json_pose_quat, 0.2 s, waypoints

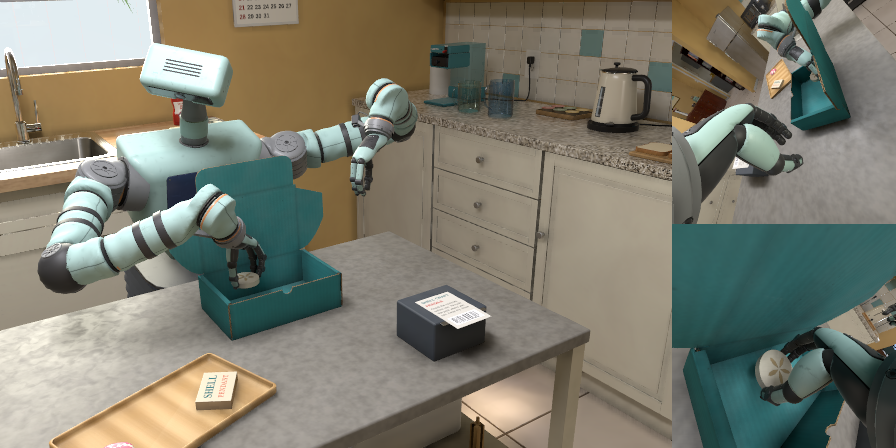R 453 -41 69, 0 -1 -100, -48 88 0, 49, tips 12 9 105, 18 71 105, 3 70 105. L 458 244 206, 0 0 -100, -51 86 0, 26, tips 13 -20 104, 18 -58 105, 3 -58 105. Base. Camera 1549 -487 605, -80 49 -34, 53 85 -3
{"right": {"position": [0.453, -0.041, 0.069], "rotation": [0.001, 0.246, -0.969, 0.003], "gripper": 0.049, "thumb": [0.012, 0.009, 0.105], "index": [0.018, 0.071, 0.105], "middle": [0.003, 0.070, 0.105]}, "left": {"position": [0.458, 0.244, 0.206], "rotation": [0.001, 0.262, -0.965, 0.002], "gripper": 0.026, "thumb": [0.013, -0.020, 0.104], "index": [0.018, -0.058, 0.105], "middle": [0.003, -0.058, 0.105]}, "base": [0.000, 0.000, 0.000]}

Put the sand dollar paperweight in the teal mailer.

{"right": {"position": [0.452, -0.042, 0.042], "rotation": [0.000, 0.246, -0.969, 0.003], "gripper": 0.035, "thumb": [0.014, 0.025, 0.102], "index": [0.017, 0.060, 0.104], "middle": [0.003, 0.065, 0.104]}, "left": {"index": [0.017, -0.059, 0.105]}}
